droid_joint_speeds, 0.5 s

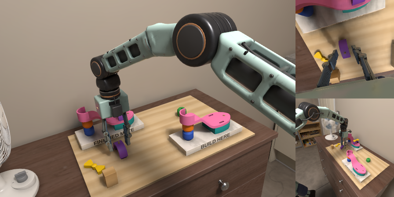R joints -34 59 8 55 -7 66 19, 551 402 941, -1 0 -100, 36 -93 0, 52. Torso joints 404. Base. Camera -127 327 1444, 89 -5 -46, -10 -99 -8

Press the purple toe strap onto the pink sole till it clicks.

[0.00, -0.01, 0.00, 0.03, -0.01, -0.03, 0.01, 0.87, 0.000, 0.000, 0.000, 0.000]
